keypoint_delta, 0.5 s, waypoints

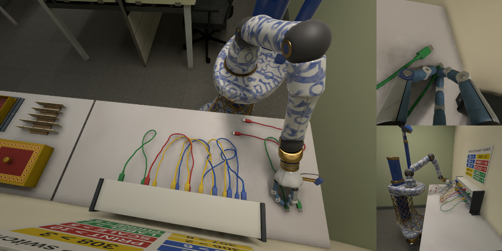R 342 743 10, 6 64 -77, -84 -39 -38, 6, tips 0 -15 145, 3 1 144, -12 8 146. Base. Camera 1566, -5 90 42, 100 5 0

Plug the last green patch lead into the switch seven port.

R500480500495498498505503503t500506498i499500500m506495497 B500500500
